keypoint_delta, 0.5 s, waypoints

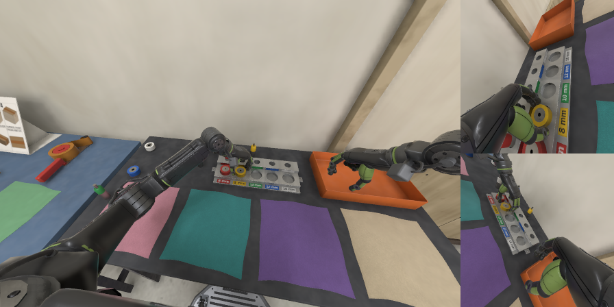R 344 380 288, 0 100 0, -41 0 91, 52, tips 15 13 125, 24 80 126, 6 81 126, -10 40 66, -21 39 59. L 44 504 429, 1 100 -1, -87 0 -49, 51, tips 15 -14 125, 24 -81 126, 6 -80 125, -10 -41 64, -22 -40 57. Base. Head 9 43. Camera 1398, 0 69 73, 100 0 0

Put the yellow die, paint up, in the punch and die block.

R500500500t500499500i500500500m500500500r500500500l499500500 L498480501504500502496501497t500500500i500500500m500499500r500501502l501500502 B500500500
